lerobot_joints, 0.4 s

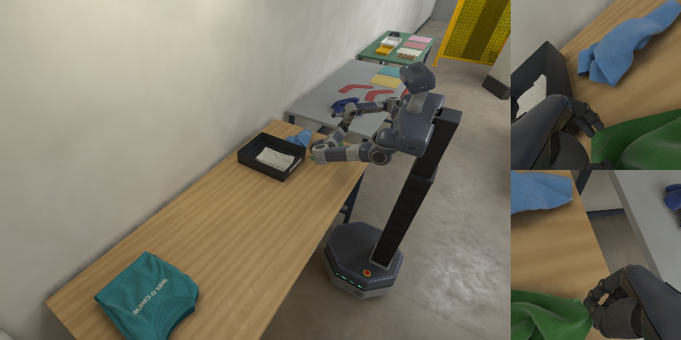R joints 65 74 -95 110 56 -94 100, 417 -274 894, -20 27 -94, 55 -77 -34, 0, tips 21 56 118, 26 61 127, 5 39 117, -10 43 56, -22 42 51. L joints 1 67 -95 81 29 -80 90, 492 -81 843, 2 0 -100, -100 -1 -2, 38, tips 14 -20 124, 24 -73 126, 5 -73 126, -10 -40 66, -21 -39 59. Torso joints 580. Base. Camera -40 1423 1987, 44 -63 -64, -82 -57 0
{"right_j1.pos": 64.7, "right_j2.pos": 74.4, "right_j3.pos": -95.4, "right_j4.pos": 109.9, "right_j5.pos": 56.4, "right_j6.pos": -93.5, "right_j7.pos": 99.8, "right_grip.pos": 0, "right_thumb_x.pos": 21.2, "right_thumb_y.pos": 56.5, "right_thumb_z.pos": 117.9, "right_index_x.pos": 26.3, "right_index_y.pos": 61.1, "right_index_z.pos": 127.3, "right_middle_x.pos": 5.0, "right_middle_y.pos": 39.0, "right_middle_z.pos": 116.6, "right_ring_x.pos": -10.2, "right_ring_y.pos": 43.0, "right_ring_z.pos": 56.0, "right_little_x.pos": -21.7, "right_little_y.pos": 42.0, "right_little_z.pos": 50.8, "left_j1.pos": 0.5, "left_j2.pos": 66.8, "left_j3.pos": -95.1, "left_j4.pos": 81.1, "left_j5.pos": 29.1, "left_j6.pos": -79.7, "left_j7.pos": 90.0, "left_grip.pos": 39, "left_thumb_x.pos": 14.2, "left_thumb_y.pos": -20.3, "left_thumb_z.pos": 123.9, "left_index_x.pos": 24.4, "left_index_y.pos": -73.1, "left_index_z.pos": 125.9, "left_middle_x.pos": 5.4, "left_middle_y.pos": -73.1, "left_middle_z.pos": 126.0, "left_ring_x.pos": -9.7, "left_ring_y.pos": -40.5, "left_ring_z.pos": 66.2, "left_little_x.pos": -21.3, "left_little_y.pos": -39.3, "left_little_z.pos": 59.4, "t1.pos": 580.2, "forward.pos": 0.0, "left.pos": 0.0, "turn_left.pos": 0.0}

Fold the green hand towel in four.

{"right_j1.pos": 64.7, "right_j2.pos": 74.4, "right_j3.pos": -95.4, "right_j4.pos": 109.9, "right_j5.pos": 56.4, "right_j6.pos": -93.5, "right_j7.pos": 99.7, "right_grip.pos": 0, "right_thumb_x.pos": 20.4, "right_thumb_y.pos": 76.1, "right_thumb_z.pos": 104.9, "right_index_x.pos": 19.0, "right_index_y.pos": 34.6, "right_index_z.pos": 115.6, "right_middle_x.pos": 5.1, "right_middle_y.pos": 37.9, "right_middle_z.pos": 116.0, "right_ring_x.pos": -10.7, "right_ring_y.pos": 42.8, "right_ring_z.pos": 55.9, "right_little_x.pos": -21.3, "right_little_y.pos": 42.0, "right_little_z.pos": 50.7, "left_j1.pos": 0.7, "left_j2.pos": 66.1, "left_j3.pos": -95.7, "left_j4.pos": 80.3, "left_j5.pos": 28.5, "left_j6.pos": -77.9, "left_j7.pos": 89.1, "left_grip.pos": 39, "left_thumb_x.pos": 14.9, "left_thumb_y.pos": -21.5, "left_thumb_z.pos": 123.9, "left_index_x.pos": 23.5, "left_index_y.pos": -74.1, "left_index_z.pos": 124.9, "left_middle_x.pos": 6.2, "left_middle_y.pos": -73.1, "left_middle_z.pos": 125.2, "left_ring_x.pos": -9.7, "left_ring_y.pos": -40.5, "left_ring_z.pos": 66.4, "left_little_x.pos": -21.1, "left_little_y.pos": -39.3, "left_little_z.pos": 58.7, "t1.pos": 580.2, "forward.pos": 0.0, "left.pos": 0.0, "turn_left.pos": 0.0}
